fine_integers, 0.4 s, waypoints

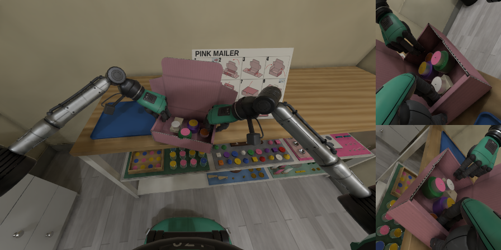R 453 -105 56, 25 -7 -97, 26 97 0, 3, tips 14 40 123, 21 58 125, 5 58 124, -10 43 56, -22 42 51. L 514 113 58, 26 -7 -96, 27 96 0, 3, tips 15 -38 124, 21 -56 125, 7 -56 125, -10 -42 56, -22 -42 51. Base. Head 0 41. Camera 139 0 441, 66 0 -75, 0 -100 0
45349,-10545,5591,3800,28588,-529,336,1381,3952,12331,2143,5778,12506,547,5797,12447,-987,4308,5563,-2183,4204,5069,51354,11322,5811,3860,28467,-498,328,1469,-3801,12372,2087,-5636,12476,704,-5622,12497,-1003,-4211,5616,-2186,-4156,5092,0,0,0,9,7191

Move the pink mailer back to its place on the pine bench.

44642,-10798,11053,2184,28719,-316,0,2001,7276,10514,1984,3872,11646,553,4208,11584,-997,4366,5534,-2148,4204,5063,48146,11523,11330,2265,28614,-264,0,1878,-7299,10472,1980,-3933,11647,451,-3733,11399,-1050,-4163,5669,-2148,-4158,5080,10,1,-2,-17,7192
